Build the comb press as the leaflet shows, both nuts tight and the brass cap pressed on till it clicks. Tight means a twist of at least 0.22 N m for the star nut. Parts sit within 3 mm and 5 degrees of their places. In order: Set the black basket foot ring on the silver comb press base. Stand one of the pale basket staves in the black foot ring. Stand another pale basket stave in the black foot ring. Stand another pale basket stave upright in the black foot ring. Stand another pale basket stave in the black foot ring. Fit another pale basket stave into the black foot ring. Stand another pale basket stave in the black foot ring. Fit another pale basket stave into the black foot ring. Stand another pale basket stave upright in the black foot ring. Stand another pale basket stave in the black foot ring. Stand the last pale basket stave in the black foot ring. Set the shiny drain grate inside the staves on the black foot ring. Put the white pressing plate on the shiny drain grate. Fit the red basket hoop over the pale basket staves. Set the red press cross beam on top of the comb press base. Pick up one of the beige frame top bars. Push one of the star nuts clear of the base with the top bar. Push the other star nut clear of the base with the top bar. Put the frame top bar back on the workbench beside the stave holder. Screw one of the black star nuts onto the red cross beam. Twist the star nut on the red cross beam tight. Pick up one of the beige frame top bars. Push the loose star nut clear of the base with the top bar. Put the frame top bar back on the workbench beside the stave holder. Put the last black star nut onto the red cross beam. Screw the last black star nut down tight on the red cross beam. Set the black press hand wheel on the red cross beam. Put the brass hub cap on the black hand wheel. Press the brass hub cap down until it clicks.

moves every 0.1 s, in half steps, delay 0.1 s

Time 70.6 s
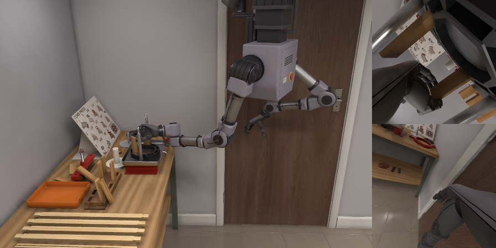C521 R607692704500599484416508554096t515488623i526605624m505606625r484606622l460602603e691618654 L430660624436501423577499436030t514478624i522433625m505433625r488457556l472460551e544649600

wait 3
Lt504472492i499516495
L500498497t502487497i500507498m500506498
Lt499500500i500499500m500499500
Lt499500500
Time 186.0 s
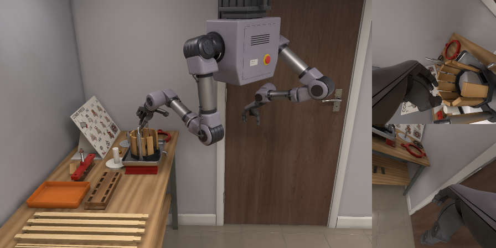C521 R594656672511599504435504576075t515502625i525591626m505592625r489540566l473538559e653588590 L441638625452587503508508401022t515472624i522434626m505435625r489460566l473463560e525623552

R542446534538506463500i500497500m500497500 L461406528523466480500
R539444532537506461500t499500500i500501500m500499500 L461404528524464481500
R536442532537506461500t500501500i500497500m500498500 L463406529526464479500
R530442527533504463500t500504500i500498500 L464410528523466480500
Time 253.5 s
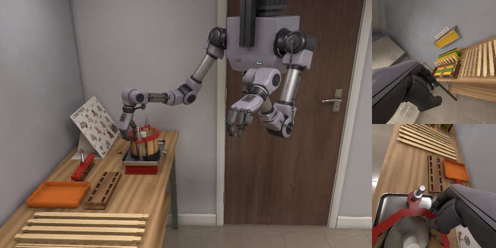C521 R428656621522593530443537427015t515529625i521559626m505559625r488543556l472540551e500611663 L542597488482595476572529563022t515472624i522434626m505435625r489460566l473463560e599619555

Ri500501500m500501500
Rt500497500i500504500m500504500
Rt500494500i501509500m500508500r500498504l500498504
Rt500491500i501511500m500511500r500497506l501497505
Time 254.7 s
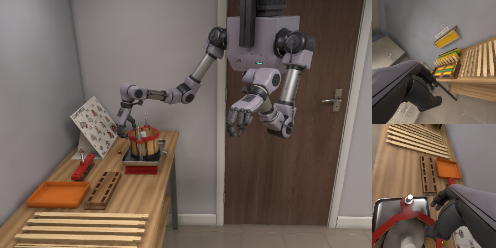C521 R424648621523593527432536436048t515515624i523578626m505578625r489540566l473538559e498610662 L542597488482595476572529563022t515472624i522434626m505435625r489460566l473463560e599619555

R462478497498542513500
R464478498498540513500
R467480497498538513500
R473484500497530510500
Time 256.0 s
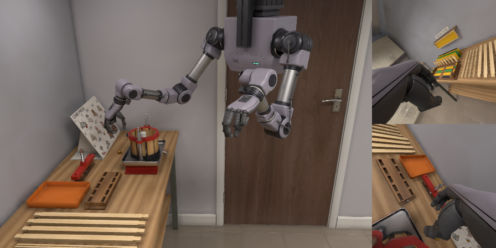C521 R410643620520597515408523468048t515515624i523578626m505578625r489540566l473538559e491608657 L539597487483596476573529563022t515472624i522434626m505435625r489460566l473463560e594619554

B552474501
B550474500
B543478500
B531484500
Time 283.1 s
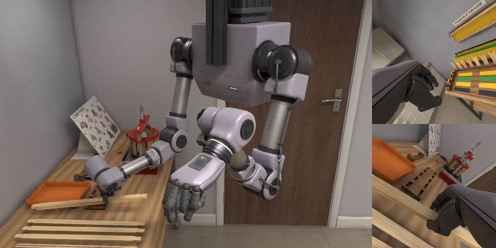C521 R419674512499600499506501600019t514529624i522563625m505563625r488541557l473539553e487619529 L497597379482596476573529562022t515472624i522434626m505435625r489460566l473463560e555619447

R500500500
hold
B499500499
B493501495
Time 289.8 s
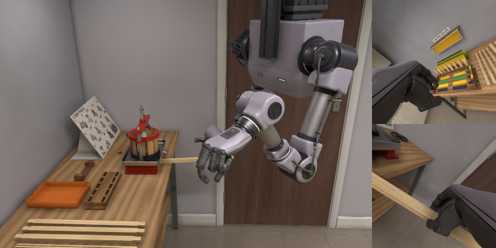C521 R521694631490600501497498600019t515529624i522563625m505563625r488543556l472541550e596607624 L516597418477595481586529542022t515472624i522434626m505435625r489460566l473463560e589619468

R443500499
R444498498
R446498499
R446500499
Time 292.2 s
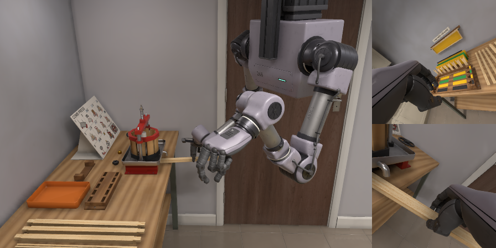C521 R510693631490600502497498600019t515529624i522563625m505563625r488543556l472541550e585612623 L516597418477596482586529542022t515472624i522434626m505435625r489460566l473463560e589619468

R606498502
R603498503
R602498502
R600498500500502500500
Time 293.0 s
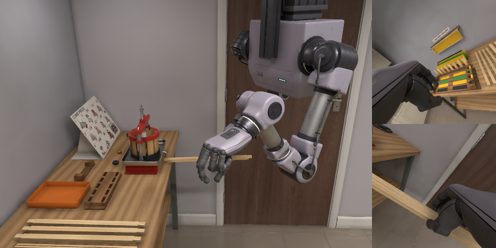C521 R547693631490600502503498600019t515529624i522563625m505563625r488543556l472541550e615598621 L516597418477596481586529542022t515472624i522434626m505435625r489460566l473463560e589619468

R501502496500508500500
hold
hold
hold
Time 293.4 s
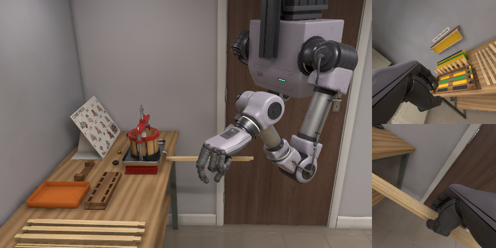C521 R549693630490600503510498599019t515529624i522563625m505563625r488543556l472541550e615598619 L516597418477595481586529542022t515472624i522434626m505435625r489460566l473463560e589619468

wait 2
R500500500499500502500
R500502500500500503500t503529489i499482493m500488496
R502502501500500503500
R500500500
hold
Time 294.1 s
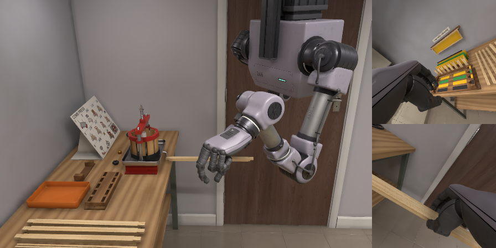C521 R549694630489599503510498599019t515529624i522563625m505563625r488543556l472541550e615598619 L516597418477595481586529542022t515472624i522434626m505435625r489460566l473463560e589619468

hold
R492500501501502498500
R482500501501504498500
R465500503
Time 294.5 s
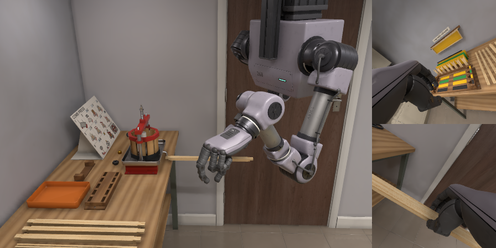C521 R548694630490599503511498599019t514529624i522563625m505563625r488543556l472541550e615599619 L516597418477596481586529542022t515472624i522434626m505435625r489460566l473463560e589619468

R454500505501502498500
R445498506
R442498507500500500500
R445500506
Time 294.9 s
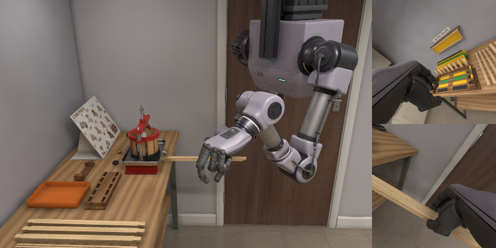C521 R538693631491600504512498599019t514529624i522563625m505563625r488543556l472541550e608603621 L516597418477595481586529542022t515472624i522434626m505435625r489460566l473463560e589619468

R442500507
R441500505
R445498506
R445498506
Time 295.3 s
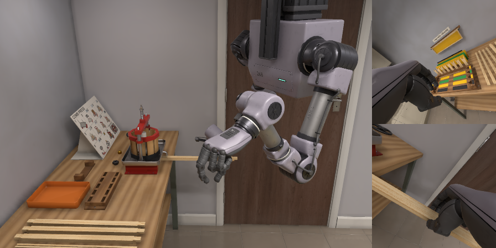C521 R526694633491600503512498599019t514529624i522563625m505563625r488543556l472541550e598607623 L516597418477595481586529542022t515472624i522434626m505435625r489460566l473463560e589619468

R445500506
R442500507
R445498506
R442498507
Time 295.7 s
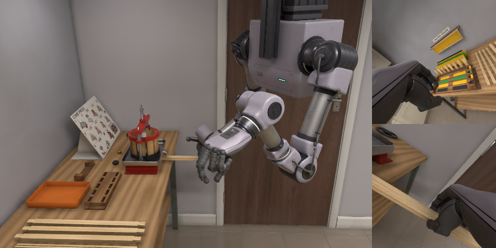C521 R515694634491600503512498599019t514529624i522563625m505563625r488543556l472541550e589610625 L516597418477595481586529542022t515472624i522434626m505435625r489460566l473463560e589619468

R445500506
R444500505
R444498505
R444498505
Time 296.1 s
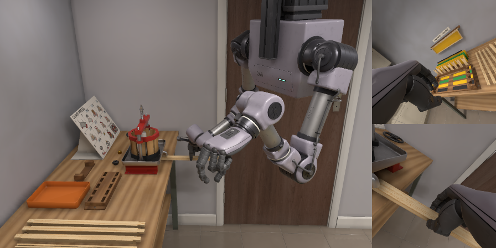C521 R503694635491600503512498599019t514529624i522563625m505563625r488543556l472541550e579613624 L516597418477595481586529542022t515472624i522434626m505435625r489460566l473463560e589619468

R447498507
R451500505
R455500506
R462498504
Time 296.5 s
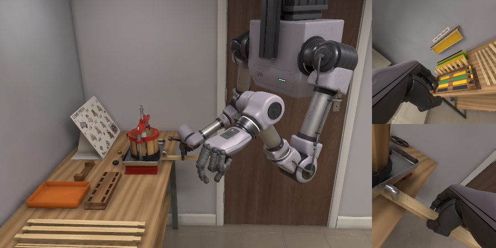C521 R492694637491600503512498599019t514529624i522563625m505563625r488543556l472541550e569615623 L516597418477595481586529542022t515472624i522434626m505435625r489460566l473463560e589619468

R468498503t505529489m500487495
R476500502
R483500502
R492500501
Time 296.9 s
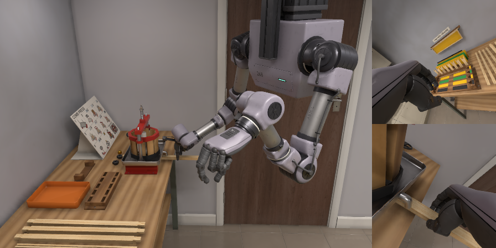C521 R486693637491600503512498599019t515529624i522563625m505563625r488543556l472541550e563615621 L516597418477595481586529542022t515472624i522434626m505435625r489460566l473463560e589619468

hold
hold
hold
R517500498
R539500495
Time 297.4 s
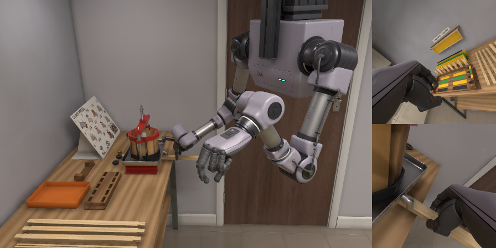C521 R485693638491600503512498599019t515529624i522563625m505563625r488543556l472541550e562616621 L516597418477595481586529542022t515472624i522434626m505435625r489460566l473463560e589619468

R572500491
R594500488
R611500489
R616500490
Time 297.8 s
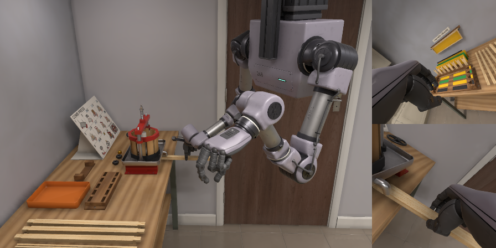C521 R501694635491600504512498599019t515529624i522563625m505563625r488543556l472541550e573614624 L516597418477596482586529542022t515472624i522434626m505435625r489460566l473463560e589619468

R616498490
R614498488
R615500487
R616500485
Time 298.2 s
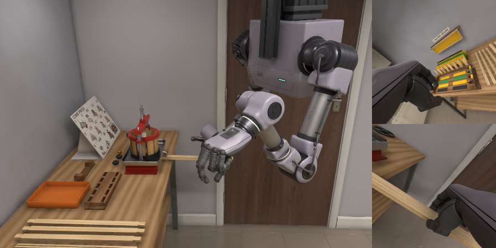C521 R525693633491599504512498599019t515529624i522563625m505563625r488543556l472541550e594608624 L516597418477596481586529542022t515472624i522434626m505435625r489460566l473463560e589619468

R610496478497498500500
R595488467492496501500
R567472451486494505500
R537454435482494507500
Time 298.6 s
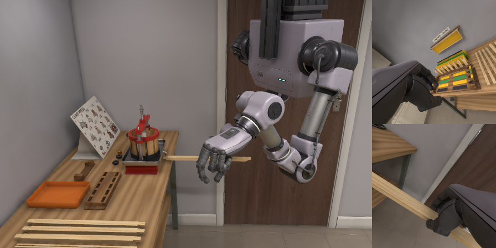C521 R547691627490600500510501599019t515529624i522563625m505563625r488543556l472541550e613600619 L516597418477596481586529542022t515472624i522434626m505435625r489460566l473463560e589619468

R497440430481502508500
R464436435483510510500
R438440436484512511500
R427452435486510509500
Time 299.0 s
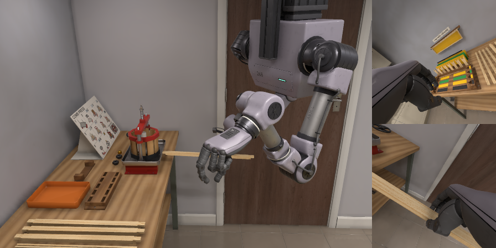C521 R545679612483598488513514598019t516529624i522563625m505563625r488543556l472541550e623596611 L516597418477595481586529542022t515472624i522434626m505435625r489460566l473463560e589619468

R419462434485504506500
R415470433486500505500
R409470434490498503500
R408470436493496500500
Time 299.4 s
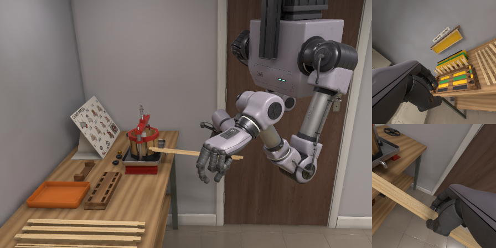C521 R527671598479595479514525596019t516529624i522563625m505563625r488543556l472541550e615606602 L516597418477595481586529542022t515472624i522434626m505435625r489460566l473463560e589619468

R409464441496498495500
R409460441499500492500
R399454441505504494500
R402458444508506496500
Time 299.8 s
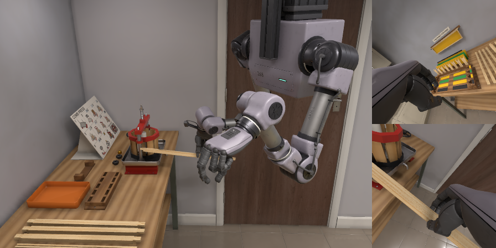C521 R510664585484596477515526595020t513528624i522563625m505561625r488543556l472541550e596618590 L516597418477595481586529542022t515472624i522434626m505435625r489460566l473463560e589619468

R424468455508506499500m500491495
R446480472509504502500
R470490490m500494497
R482496501
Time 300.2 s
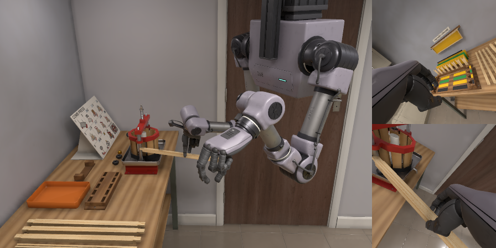C521 R498658576485597483520520596020t515526625i522564625m505559624r488543556l472541550e578623577 L516597417477595481586529542022t515472624i522434626m505435625r489460566l473463560e589619468

hold
hold
B501500501
B508501505
B520503514
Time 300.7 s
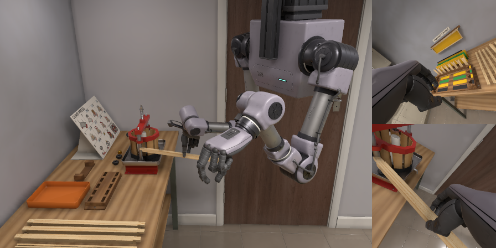C521 R497658576485597483521520596020t515526625i522564625m505559624r488543556l472541550e577623576 L516597417477596481586529542022t515472624i522434626m505435625r489460566l473463560e589619468

Rm500496499 B534505524
B546507533
Rt501534487m500498500 B554508539
Rt496534487m500501500 B561510543
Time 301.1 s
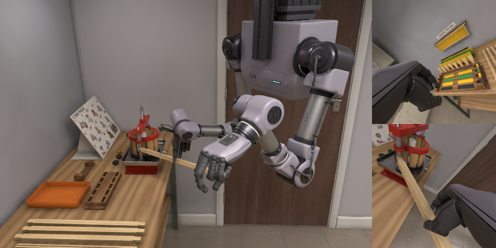C521 R485658562486597482515520597023t522524625i522567626m505557623r488543556l472541550e564623567 L513597405478595480583529547022t515472624i522434626m505435625r489460566l473463560e583619460

R497500500502496501500i498480493m500493497 B562510544
Rt505528489m500485493 B561511544
B554509540
B545507533
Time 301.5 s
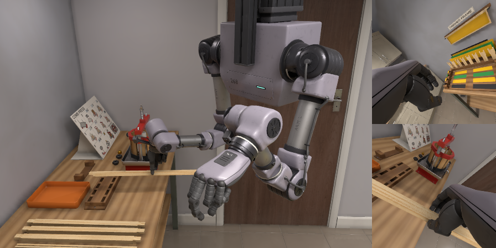C521 R460658532488597481501520598019t513530624i522563625m505564626r488543556l472541550e539623547 L510597380480595477577529557022t515472624i522434626m505435625r489460566l473463560e572619444

B533505524
B520503514
hold
hold
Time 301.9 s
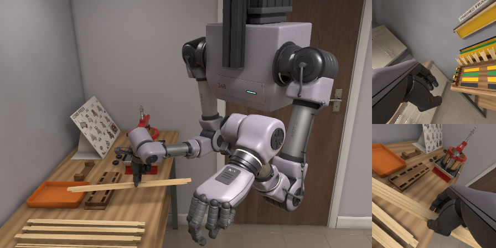C521 R448658513489597480493519598019t513530624i522563625m505564626r488543556l472541550e527623534 L509597365482595476572529563022t515472624i522434626m505435625r489460566l473463560e567619433

hold
Rt506528489m500486494
hold
hold
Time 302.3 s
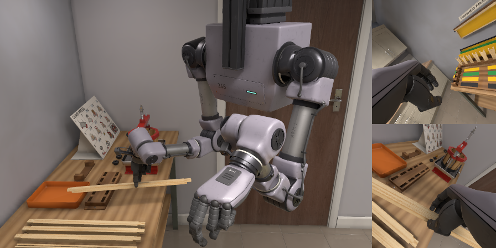C521 R449658513489597480493519598019t514530624i522563625m505564626r488543556l472541550e527623534 L510597365483595476572529563022t515472624i522434626m505435625r489460566l473463560e567619433

R488512499503502500500
R472526497507502498500
R450544497511504496500
R434560498515506494500
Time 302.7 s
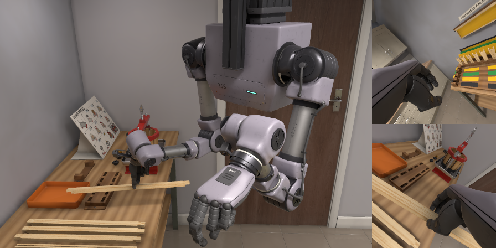C521 R446661513490598482494517598019t515529624i522563625m505563625r488543556l472541550e523623534 L510597365483595476572529563022t515472624i522434626m505435625r489460566l473463560e567619433

R423568499516508492500
R419572501514510491500
R422570504512510491500
R428570506512510491500
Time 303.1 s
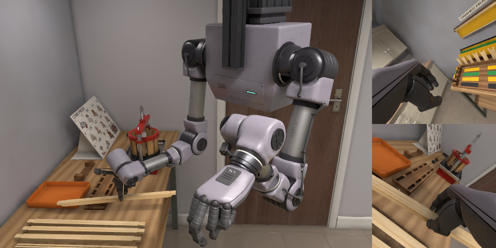C521 R431675513495600493500507600019t515529624i522563625m505563625r488543556l472541550e504623531 L509597365483595476572529563022t515472624i522434626m505435625r489460566l473463560e567619433

R449564504508506493500
R468560503505504496500
R489552502
R499542502
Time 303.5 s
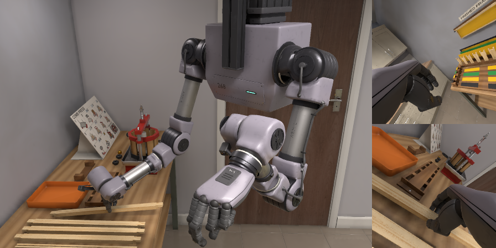C521 R420687515500600499506501600019t515529624i522563625m505563625r488543556l472541550e488619525 L509597365482595476572529563022t515472624i522434626m505435625r489460566l473463560e567619433

R502528501
R503516500
R501506498
hold
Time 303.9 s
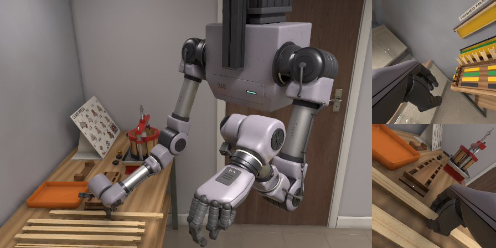C521 R419695515500600500506500600019t515529624i522563625m505563625r488543556l472541550e486618523 L509597365483595476572529563022t515472624i522434626m505435625r489460566l473463560e567619433

hold
R493500500
R483494500
R464492501
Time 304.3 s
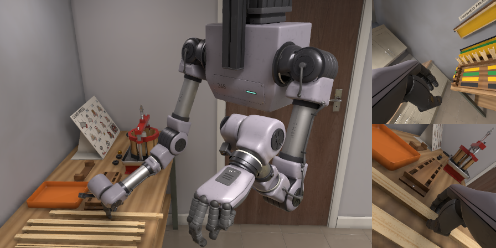C521 R419695515500600500506500600019t515529624i522563625m505563625r488543556l472541550e486618523 L509597365483596476572529563022t515472624i522434626m505435625r489460566l473463560e567619433

R450494503
R445498503
R450502503
R466506502
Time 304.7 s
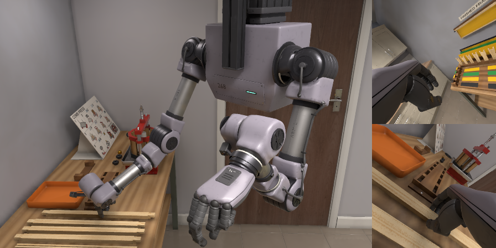C521 R410694515500600500506500600019t515529624i522563625m505563625r488543556l472541550e477614519 L509597365483595476572529563022t515472624i522434626m505435625r489460566l473463560e567619433

R482506501
R494504501
hold
hold
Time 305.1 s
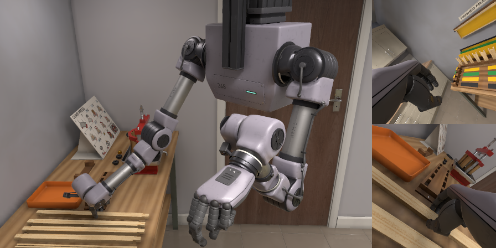C521 R405695516500600500506500600019t515529624i522563625m505563625r488543556l472541550e471610516 L509597365483595476572529563022t515472624i522434626m505435625r489460566l473463560e567619433

Rt504522492i499486495m500491496
R500502500t501508498i500495499m500497499
Rt500499500i500501500m500501500
hold
Ri500501500m500501500
